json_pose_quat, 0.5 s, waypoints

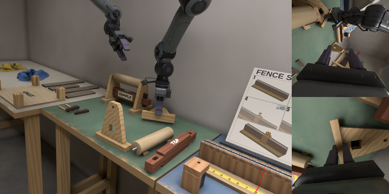R 459 -129 52, -7 -2 -100, 97 25 -8, 19. L 487 89 300, -47 -70 -54, -37 -39 84, 54. Base. Camera -481 -428 418, 89 35 -29, 39 -91 10
{"right": {"position": [0.459, -0.129, 0.052], "rotation": [0.021, -0.613, -0.789, 0.032], "gripper": 0.019}, "left": {"position": [0.487, 0.089, 0.300], "rotation": [0.466, 0.825, -0.295, -0.121], "gripper": 0.054}, "base": [0.000, 0.000, 0.000]}

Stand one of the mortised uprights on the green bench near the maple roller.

{"right": {"position": [0.411, -0.128, 0.145], "rotation": [-0.005, -0.587, -0.807, -0.065], "gripper": 0.000}}
